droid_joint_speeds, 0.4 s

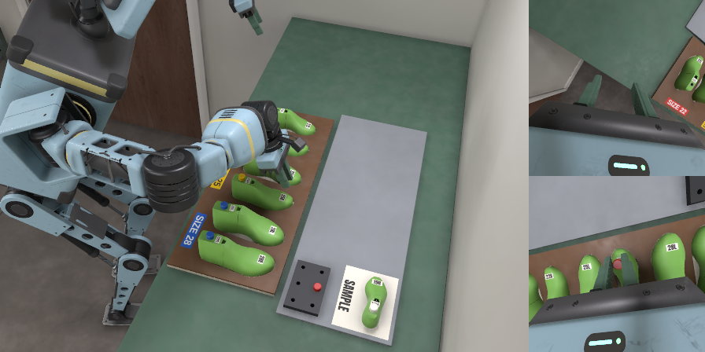R joints 137 40 -112 105 -101 74 87, 572 -217 99, 33 -11 -94, -34 -94 -1, 16. L joints 126 70 -83 118 -100 84 48, 520 346 188, 42 0 -91, 0 -100 0, 53. Torso joints 365. Base. Camera 483 -1098 1099, 3 67 -74, 100 -4 0

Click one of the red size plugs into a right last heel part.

[-0.02, -0.58, 0.12, -0.10, 0.10, 0.14, 0.44, 1.00, 0.00, 0.00, 0.00, 0.00, 0.00, 0.00, 0.00, 0.52, 0.001, 0.000, 0.000, 0.000]
